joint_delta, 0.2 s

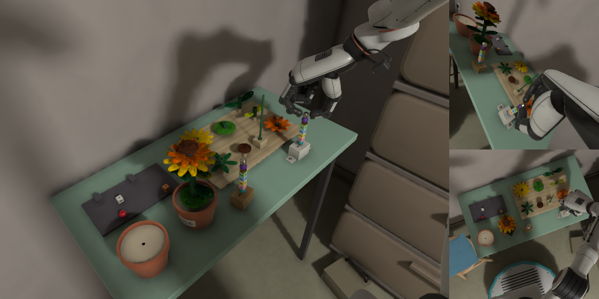R joints 54 37 86 -117 -73 91, 520 -406 891, 0 0 -100, 84 54 0, 6, tips 26 47 155, 26 85 157, 9 63 99, -14 59 88, -31 58 80. Torso joints 497. Base. Camera 156 181 1368, 57 -48 -67, -65 -76 -2

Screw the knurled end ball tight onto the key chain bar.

R500500500500501499499t489502500i509498500m500500500r500500500l501500500 B500500500
